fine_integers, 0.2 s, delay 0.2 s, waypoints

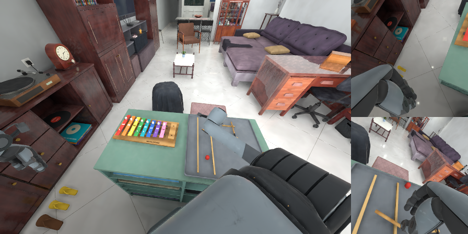R 404 -507 85, -1 1 -100, 41 -91 -1, 20, tips 17 29 124, 25 65 125, 6 65 125, -13 41 67. L 532 297 233, -42 -16 -89, -83 -33 45, 0, tips 15 -39 123, 24 -49 125, 6 -49 124, -13 -42 61. Base. Head -32 46. Camera 119 -43 681, 59 -37 -72, -53 -85 0
40351,-50735,8474,-30573,-6627,138,1959,1677,2884,12352,2510,6464,12504,560,6520,12457,-1312,4051,6697,53224,29696,23273,22628,-15328,-3724,0,1545,-3896,12284,2368,-4948,12451,560,-4909,12378,-1335,-4158,6099,0,0,0,-5569,8021

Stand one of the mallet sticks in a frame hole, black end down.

41729,-50415,6474,-30626,-6656,24,1978,1665,2885,12309,2534,6464,12507,560,6459,12411,-1333,4045,6623,53181,29675,23211,22627,-15329,-3723,0,1532,-4123,12232,2369,-5254,12453,560,-4876,12371,-1322,-4062,6179,0,0,-1,-5555,8021
